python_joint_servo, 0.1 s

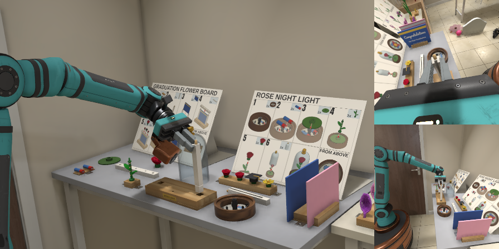R joints -10 8 105 -58 87 -65, 701 -77 181, -1 -86 -50, -100 1 0, 17. Camera -246 -1061 595, 67 70 -25, 71 -70 -9
arm.servo_j([-0.178, 0.134, 1.825, -1.015, 1.525, -1.138])
arm.gripper.move(0.017)

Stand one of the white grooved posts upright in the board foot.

arm.servo_j([-0.178, 0.135, 1.836, -1.018, 1.514, -1.132])
arm.gripper.move(0.000)
